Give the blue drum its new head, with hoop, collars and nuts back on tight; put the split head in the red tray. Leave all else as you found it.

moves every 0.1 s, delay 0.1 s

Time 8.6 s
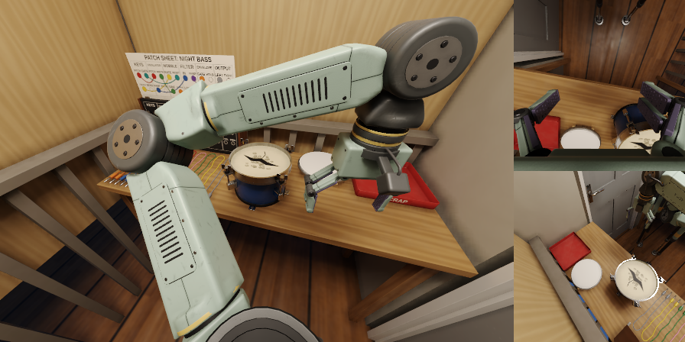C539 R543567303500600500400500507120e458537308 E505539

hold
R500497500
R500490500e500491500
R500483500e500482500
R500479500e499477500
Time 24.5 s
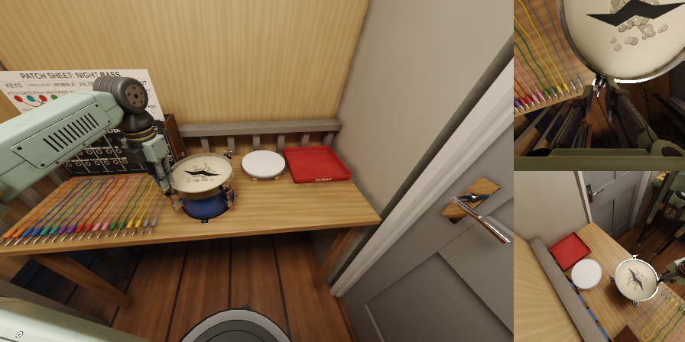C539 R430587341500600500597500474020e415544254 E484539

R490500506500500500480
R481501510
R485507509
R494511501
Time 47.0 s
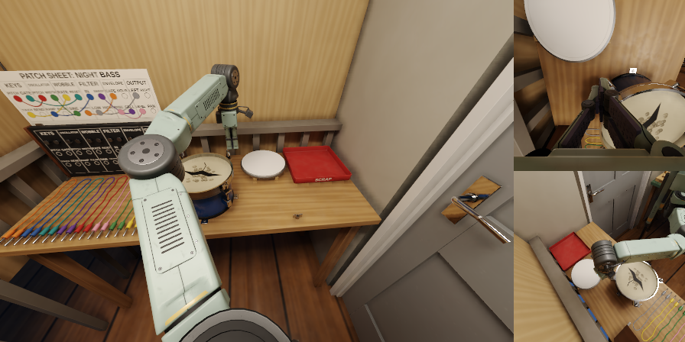C539 R473589398500600500507500400000e449552314 E484539

R497491488500542500500
R497497480500540501500
R496500483500525500500
R499500493500510500500
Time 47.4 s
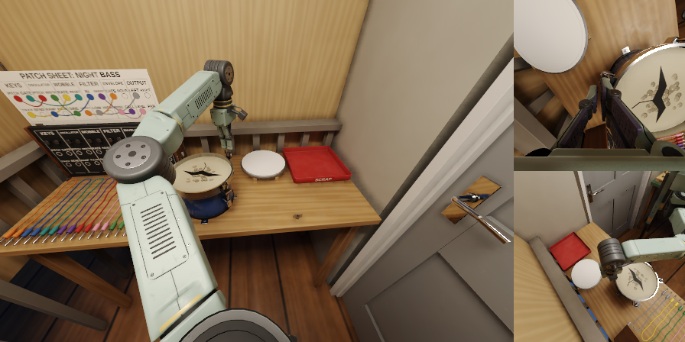C539 R471586392500600500455500411012e444551310 E484539

hold
hold
hold
hold
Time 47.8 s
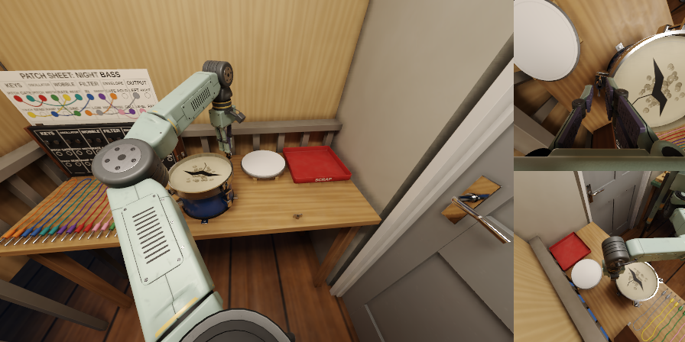C539 R471586391500600500451500413020e443551309 E484539

hold
R500503500500502500500
R500505500500504500500
R500507500500505500500
R500507500500505500480
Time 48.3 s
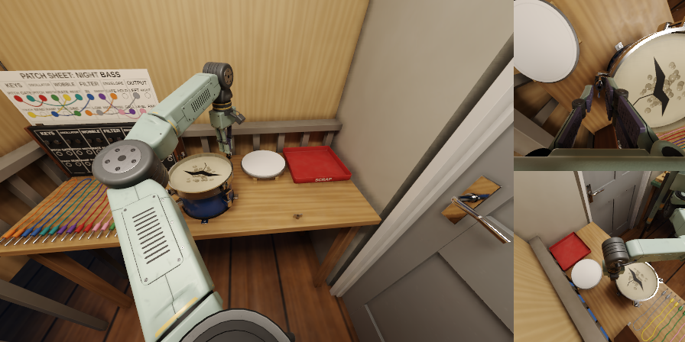C539 R471588391500600500446500416020e443552309 E484539

hold
R500502500
hold
hold
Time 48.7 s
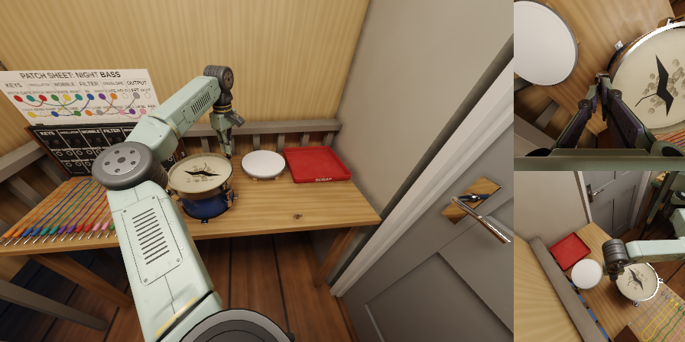C539 R471589391500600500445500416004e442553309 E484539

hold
hold
hold
hold
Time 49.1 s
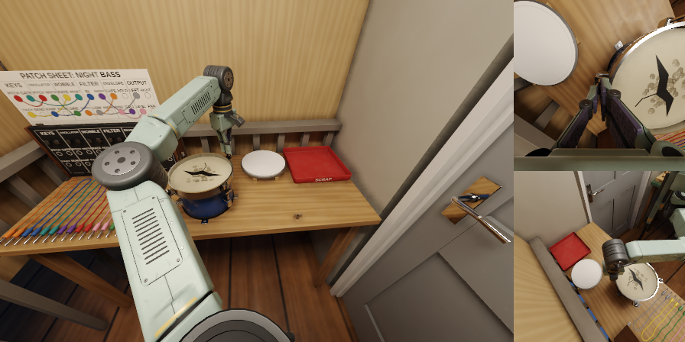C539 R471589391500600500445500416003e442553309 E484539

hold
R500500500500497500500
R500500500500479500500
R500499500500458500500
R500499500500447500500
R500498500500445500500
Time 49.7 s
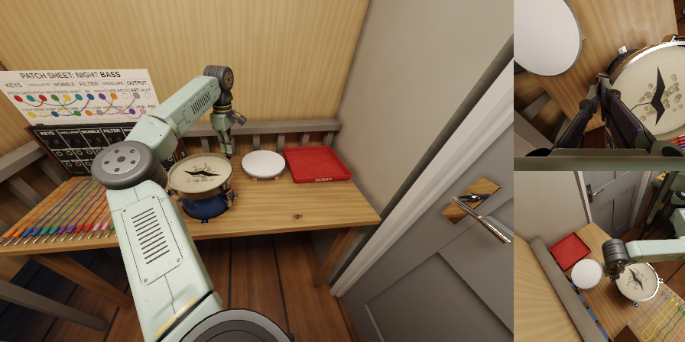C539 R471589391500600500481500402003e443552309 E484539

R500498500500444500500
R500497500500447500500
R500498500500465500500
R500498500
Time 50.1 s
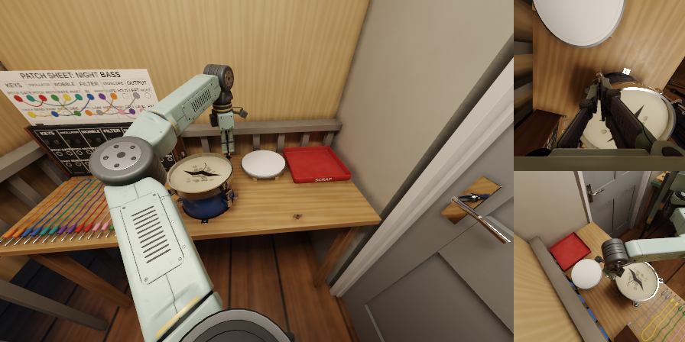C539 R471588391500600500555500416003e443549309 E484539

R500499500501498500500
hold
R499500500500500500500
hold
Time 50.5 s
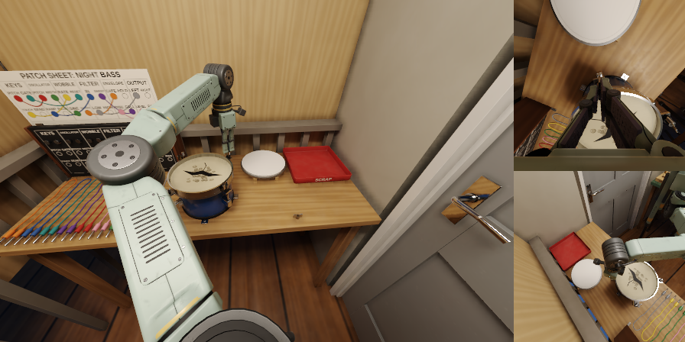C539 R471588391500600501557501418003e443549308 E484539

R500500500
R500499500
R501492500
R504484500500501500500
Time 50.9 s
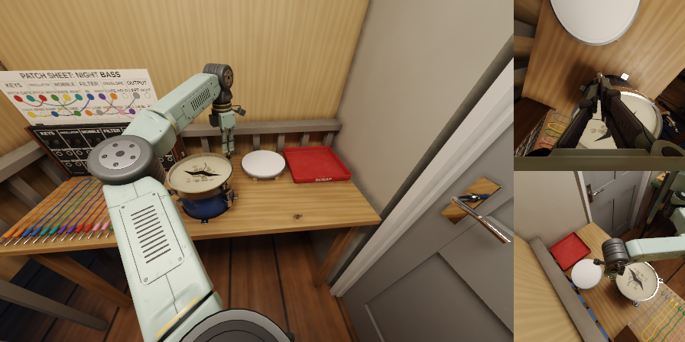C539 R471587391500600500557500418003e444549308 E484539

R515482497500503500500
R528486493500506500500
R544495490500510500500
R555503487500513500500
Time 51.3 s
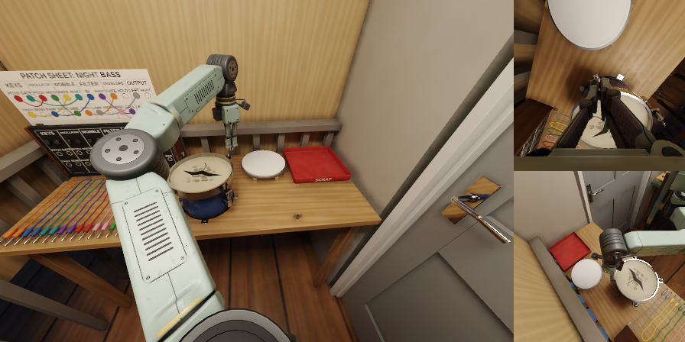C539 R479581390500600500552500414003e447546309 E484539

R561515486500514500500
R559525486499514500500
R555534488499513499500
R551540489500511499500
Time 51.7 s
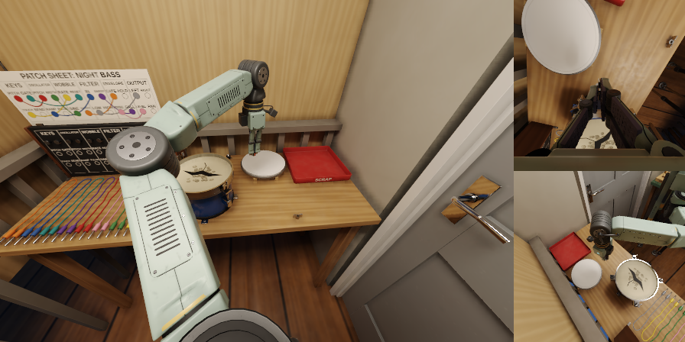C539 R506590384499600500532500405003e452549314 E484539

R548542489500511499500
R547542489500511499500
R545541490500510499500
R540539491500509500500
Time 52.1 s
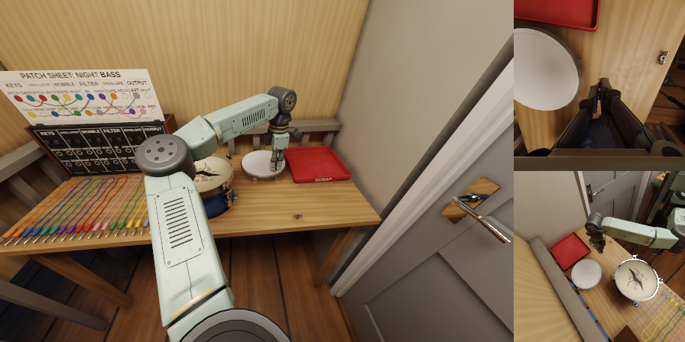C539 R523605380500600500519500402003e458556320 E484539

R529533493500507500500
R517526496500504499500
R508522498500502499500
R504520499
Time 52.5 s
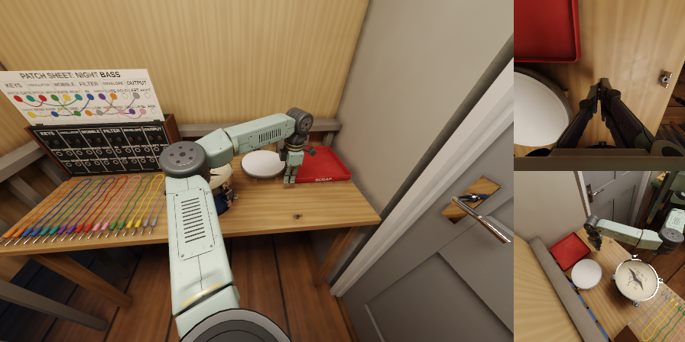C539 R534620378500600500510500401003e461562324 E484539

R502518500
R501515500
R500509500
hold
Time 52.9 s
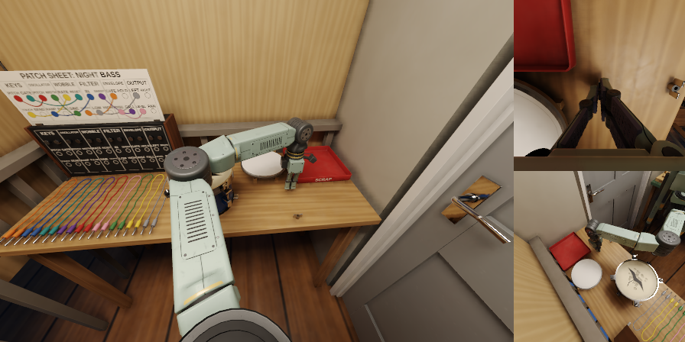C539 R535626377500600500510500400003e461565324 E484539

hold
R500500500500500500512
hold
hold
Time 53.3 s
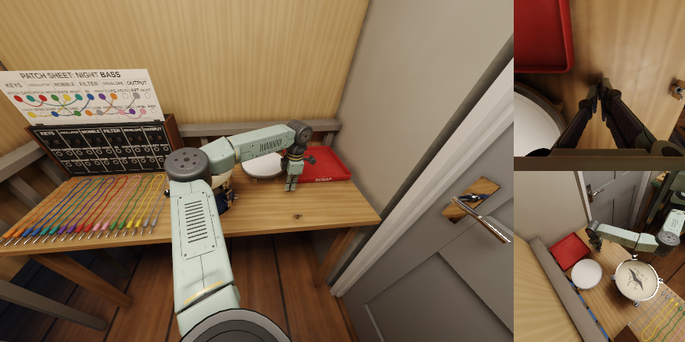C539 R535626377500600500510500401011e461565324 E484539

hold
hold
hold
R499492500
R497482500
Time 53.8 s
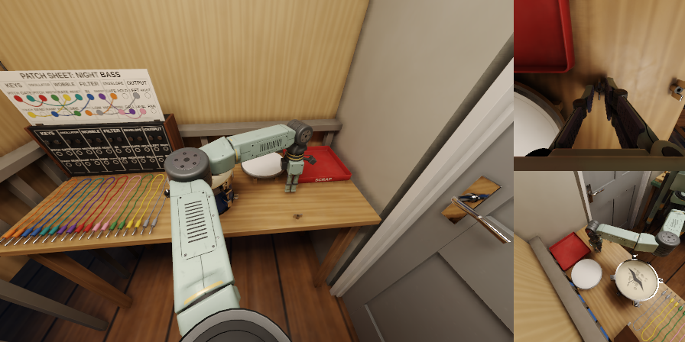C539 R534625377500600500510500400018e461565324 E484539

R487467501500497500503
R475457502500493500500e487483490
R462453504500489500500
R454456504500487500500
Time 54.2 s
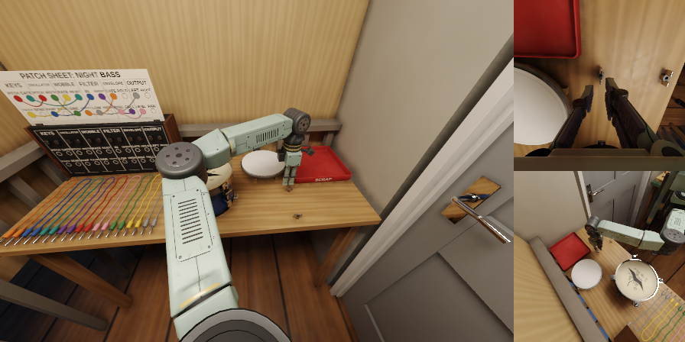C539 R525609378500600500518500402021e456558320 E484539

R451457505500486500500
R449456505500486500500
R448461505500486501500
R444466505499484501500
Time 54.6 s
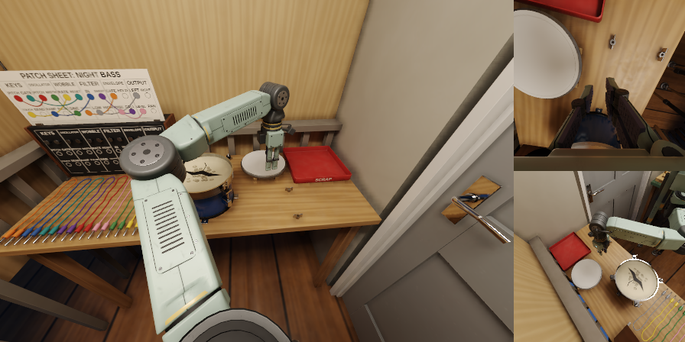C539 R507593380500600501535500406021e447550312 E484539

R441477505499483500500
R437485506500482500500
R434493506500482501500
R433498507500482501500
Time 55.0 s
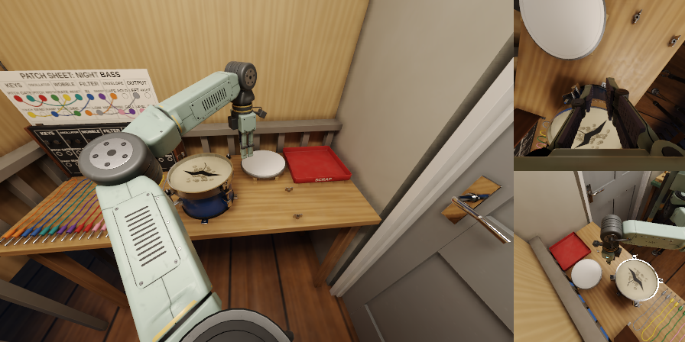C539 R479584382500600500559500420021e440547304 E484539

R434501507500482500500
R433501506500481500500
R434500506500481501500
R435500506500482501500
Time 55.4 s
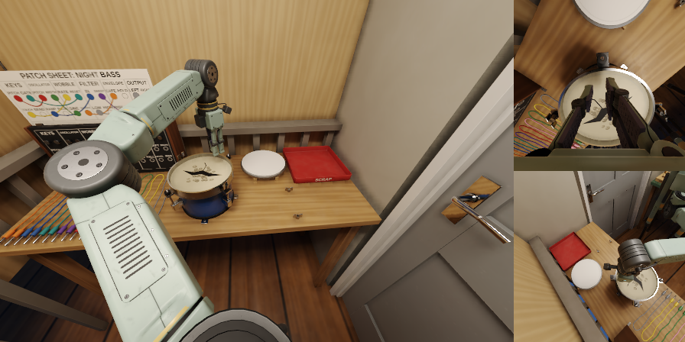C539 R455584384501600500576499435021e434548299 E484539

R437500506500483501500
R443501505500484501500
R456500504501488501500
R474500503501493501500
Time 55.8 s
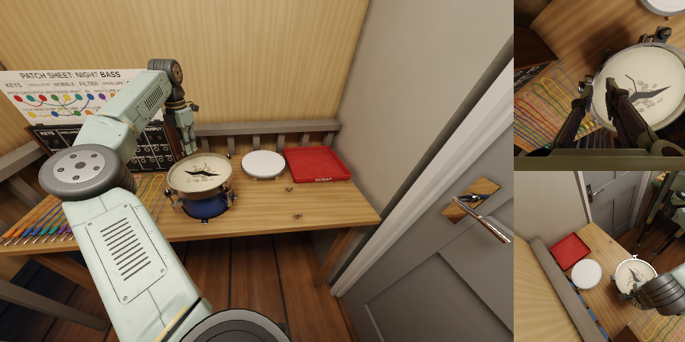C539 R430584386500600500590499455021e434549300 E484539

R488499502500497501500
R497500502500499501500
R500500501
hold
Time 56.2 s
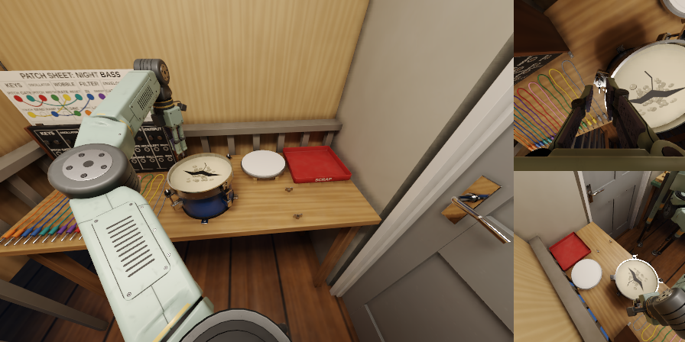C539 R425584387500600500591500459021e435549301 E484539

R498500501500499500479
R491505507500497500500
R484510512500495500500
R487514510500496500500
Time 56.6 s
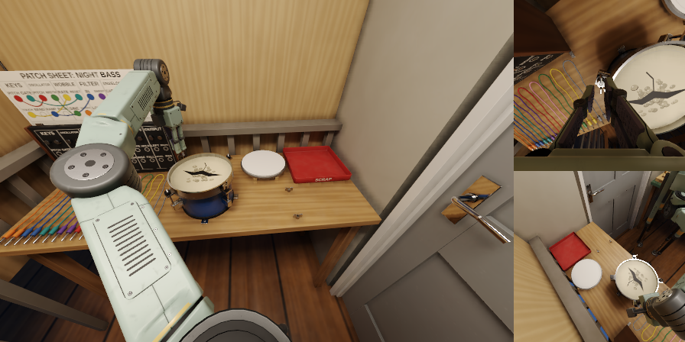C539 R423585388500600500592500462009e437551304 E484539

R493514501
R492509482500502500500
R490502466500505500500
R505499468500507500500
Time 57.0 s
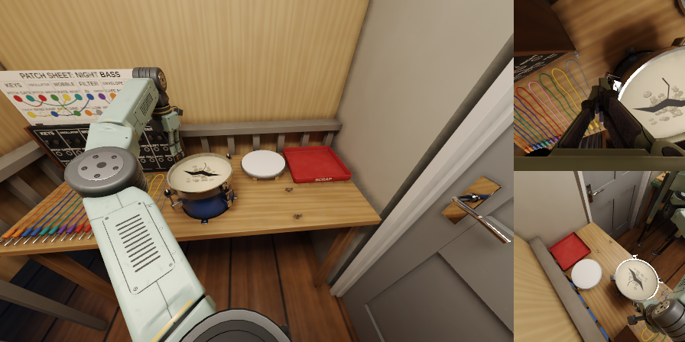C539 R419590386500600500593500462000e430552297 E484539

R527499483500508500500
R538500505500508500500
R535499521500508499500
R520499533500507499500
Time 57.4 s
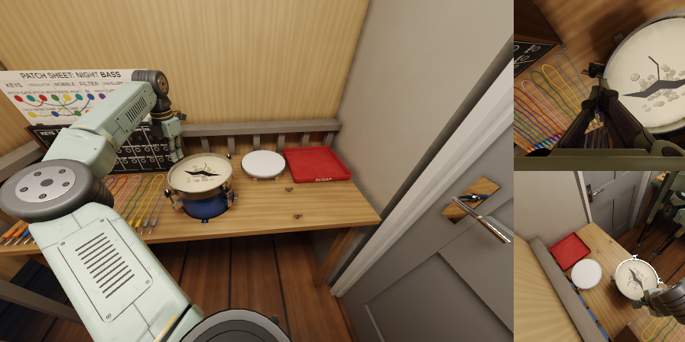C539 R428590382499600501588501453000e429551295 E484539

R504500538500507499500
R487500532500507500500
R477500521500507500500
R475500501501507501500
